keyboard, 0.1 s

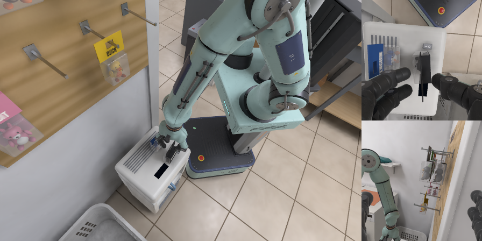R 50 129 732, -42 7 -91, -91 -8 41, 152, tips 0 -92 177, 15 90 178, -15 90 178. L 35 726 330, 0 100 0, 88 0 -47, 32, tips 0 27 177, 15 -27 178, -15 -27 178. Camera 1553, 9 84 54, 99 -11 0

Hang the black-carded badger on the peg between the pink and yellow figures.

L> d1 f11 x6 thumb 0 -3 0 index 0 3 0 middle 0 3 0
